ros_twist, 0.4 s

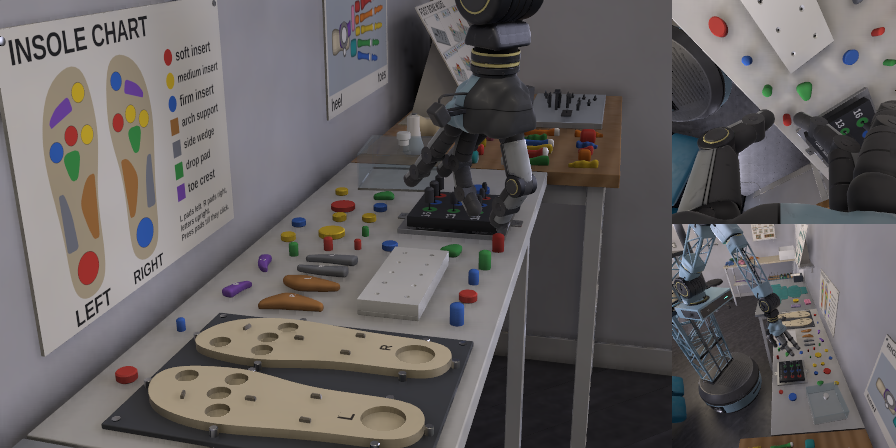R 676 -104 874, 5 -2 -100, 95 -31 6, 25, tips 0 -25 176, 30 122 159, 0 23 178, -30 125 157. Base. Camera 154 814 1210, 61 -72 -32, -77 -64 -3

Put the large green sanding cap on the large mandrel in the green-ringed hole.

twist: {linear: {x: -0.033, y: 0.058, z: -0.037}, angular: {x: 0.01, y: 0.01, z: 0.00}}
gripper: {position: 0.025}
thumb: {thumb_x: 0.000, thumb_y: 0.000, thumb_z: 0.000}
index: {index_x: 0.000, index_y: 0.000, index_z: 0.000}
middle: {middle_x: 0.000, middle_y: 0.000, middle_z: 0.000}
ring: {ring_x: 0.000, ring_y: 0.000, ring_z: 0.000}
cmd_vel: {linear: {x: 0.000, y: 0.000}, angular: {z: 0.000}}
